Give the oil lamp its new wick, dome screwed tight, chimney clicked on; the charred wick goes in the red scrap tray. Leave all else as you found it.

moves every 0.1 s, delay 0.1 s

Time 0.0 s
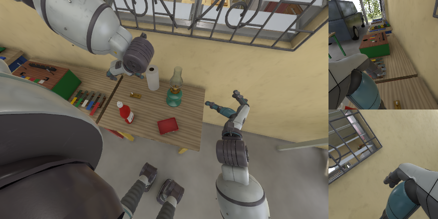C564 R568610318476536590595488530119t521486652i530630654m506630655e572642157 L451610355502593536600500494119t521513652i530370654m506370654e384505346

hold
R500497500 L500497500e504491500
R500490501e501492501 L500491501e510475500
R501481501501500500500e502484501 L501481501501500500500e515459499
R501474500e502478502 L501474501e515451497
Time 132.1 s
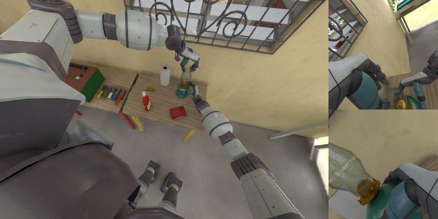C564 R541687398420528554556502583097t521494654i531612655m506610655e590633243 L538635394502600510402504478032t521469653i534417655m509416655e405552362

L499503500
L500502499
L500501498
L500500497499500500500
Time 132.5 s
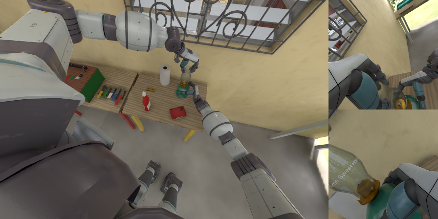C564 R541687397420528554556502583097t521494654i531612655m506610655e590633243 L538636394501599510402504478032t521469653i534417655m509416655e405552362

L500500499498500500500
L500500502497500500500
L501500505497500500500
L501500505497500500500
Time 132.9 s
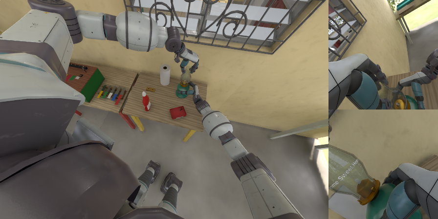C564 R541687397420528554556502583097t521494654i531612655m506610655e590633243 L538637394501600508402503478032t521469653i534417655m509416655e405552362

L501499504497500500500
Rt500532504i499467498m500483498 L500499504496500501500
L500500504
L500501504498500500500
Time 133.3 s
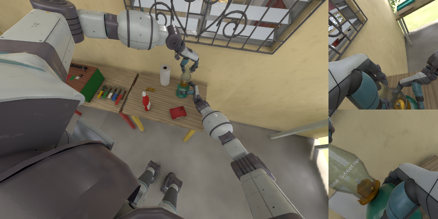C564 R541687397420528554556502583098t521493654i531612655m506610655e590633243 L538637396501600503402502478032t521469653i534417655m509416655e407552363

L500502504498500500500
L500502503498500500500
L500503501
L499504501
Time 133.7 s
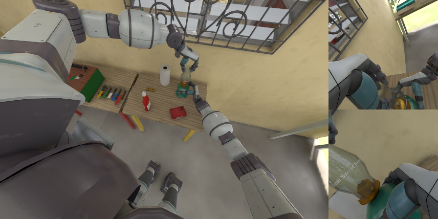C564 R541687397420527554556502583100t521491653i530613655m505610655e590633243 L539638397501600500402501478032t521469653i534417655m509416655e408552363

L500504500
L500505500
R500500500500500500500 L500499500
hold
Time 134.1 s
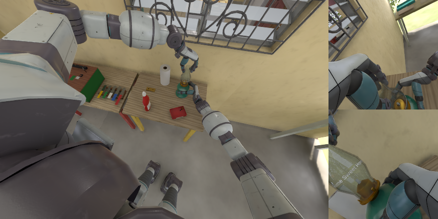C564 R541687398420527554556502583100t521491653i530613655m505611655e590633243 L539638398501600500402501478032t521469653i534417655m509417655e408553364

hold
hold
L500500499
hold
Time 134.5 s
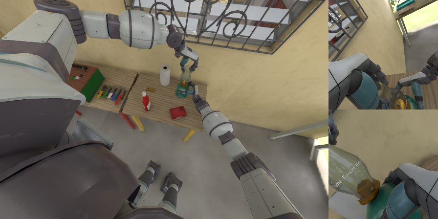C564 R541687398420528554556502583100t521491653i530613655m505610655e590633243 L539638398500600500402500478032t521469653i534417655m509416655e408553363

hold
L500502500
L500504500
L500506499
L500508499
L500510499
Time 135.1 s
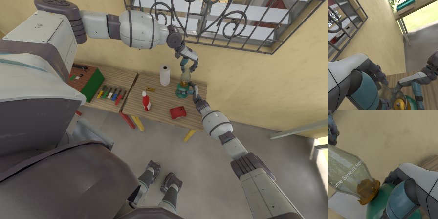C564 R541687398420528554556502583100t521491653i530613655m505610655e590633243 L539638398501600500402501478032t521469653i534417655m509417655e408553363

L500511500
L500513500t504463487
L501515500
L501517501
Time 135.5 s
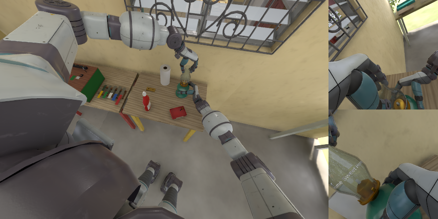C564 R541687398420528554556502583100t521491653i530613655m505610655e590633244 L539639398501600500402501478032t521471653i533419654m509418654e409554364

L501519501
R501502502500500500500 L501502503
Rt500535504i499468498m502484498
hold
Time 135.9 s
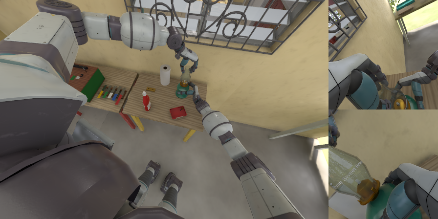C563 R541687398420527553556502583100t521491653i531612655m506610655e590633244 L538639398500600500402500478032t521471653i534419654m509418654e409554364

hold
hold
L501503501
L501502501
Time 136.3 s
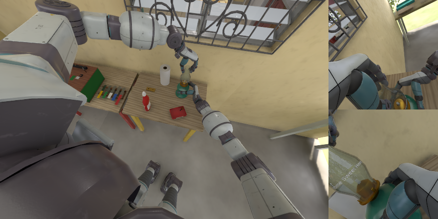C564 R541687398420528553556502583099t521492653i530612655m506610655e590633243 L539639398500600500402500478032t521471653i534419654m509419654e408554364

L501500501
L501497501
hold
hold
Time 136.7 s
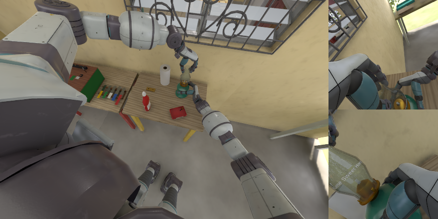C564 R541687398420528553556502583099t521492653i531612655m506610655e590633243 L538638397500600500402500478032t521471653i534419654m509418654e408554363

hold
hold
L501497500
hold
hold
L500499499
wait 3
R500502499500499500500t499520503i499480500m500490499 L500499500500499500500t502476494i499511497m500511496
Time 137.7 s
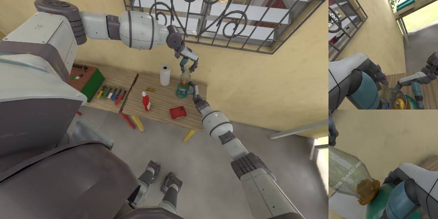C564 R541687398420528553556502583099t521492653i531612655m506610655e590633243 L538639397501600500402501478032t521471653i534419654m509418654e408554363

R500502499500498500500t500503501i500497500m500498500 L501498499500498500500t500496499i500502499m500502499
R500502499500498500500t500499500i500501500m500501500 L501498499500498500500t500501500i500499500m500499500
Rt500500499 L501498500
Rt499501499i499500500m500501500 L500498500t500499500i500499500m500499500
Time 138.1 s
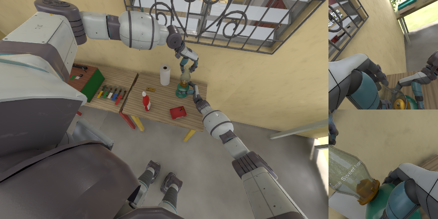C564 R541687398419528552555502584105t522488652i531615655m506612655e591632244 L539638397501600500403500476036t521474653i534418654m509417654e408554363

Ri499500500 L500497500t500499500i500498500m500499500
R501499500500501500500t499494498i500504500m500504500 L500490500t500501499i500495500m500496500
R502498498500502500500t500491496i500511500m500510500 L500481500t500503499i500492500m500492500
R507497494t500488494i500517498m500516500 L500474500t500504499i500489500m500490500
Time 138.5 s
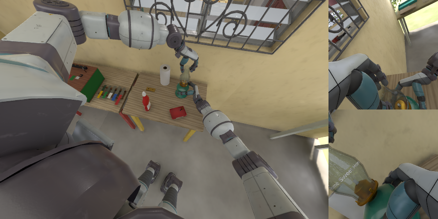C564 R541687397419528552555502584105t521488651i530616655m506613655e591632244 L538637397501600500403501476041t521477653i534416654m509415654e407553363

R515495490t503484492i499517494m500520496 L500473499t501507500i500489500m500489500
R522493486t502486492i499513493m500518493 L500472499501500500500t500509500i500489500m500489500
R526492483t499492495 L498471496502500499500i500491500m500491500e491487498
R528491482t498497498 L492474487505500497500e480488493
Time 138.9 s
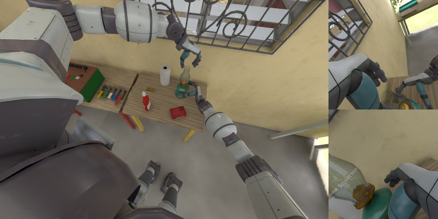C564 R548685393420528553556502583119t523470642i530637649m506637650e598631237 L538624397501600501403502476065t521486653i534400654m509400654e404548363

R528490481t499500499 L485479478508500495500e469492488
R527490481t500502501 L477489465512501492500e457500480
R525491482t500503501 L472498457515501490500e450507473
R521491487t500502501 L471503454516501489500e450511469
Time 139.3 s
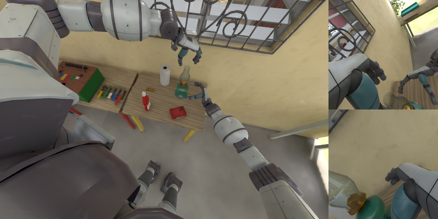C564 R557682386420528553556503583119t521469641i530640647m506640648e605628231 L533617390507599512403510477071t521488653i534397654m509397654e394546358

R515494491t502502501 L473506455516501490500
R508499494500500501500t502502502 L475509457514501491500
Rt502503502 L477507460513501492500
Rt499503502 L480504468510501494500
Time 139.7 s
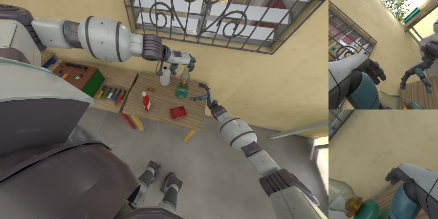C564 R564679382420528554556503583119t523473644i530640647m506640648e611626227 L522619371523591535406530483071t521488653i534397654m509397654e372553343

Rt500503502 L485502477506501496500
Rt499502501 L492501488
Rt499501501 L498501495501500500500
hold
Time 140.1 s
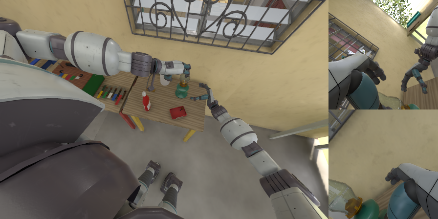C564 R564679382420528553556502583119t523476646i530640647m506640648e611626227 L517619363527587542408536486071t521488653i534397654m509397654e367553339

hold
hold
hold
hold
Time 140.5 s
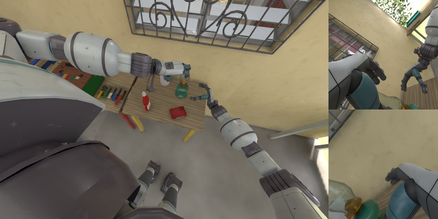C564 R564679382420528553556503583119t521476646i530640647m506640648e611626227 L517619363527586542407535486071t521488653i534397654m509397654e367553338

hold
hold
hold
hold
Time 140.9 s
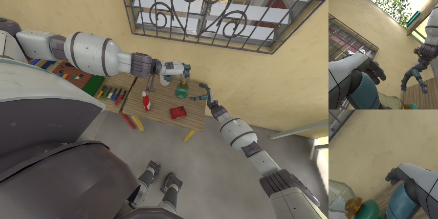C564 R564679382420528553556503583119t521476646i530640647m506640648e611626227 L517619363527587542407535486071t521488653i534397654m509397654e367553338

hold
hold
hold
hold
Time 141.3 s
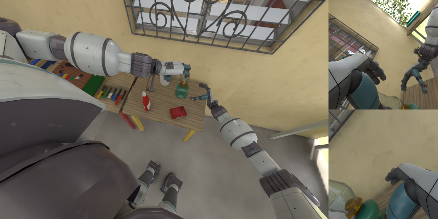C564 R564679382420528553556503583119t521476646i530640647m506640648e611626227 L517619363527587542407535486071t521488653i534397654m509397654e367553339

done
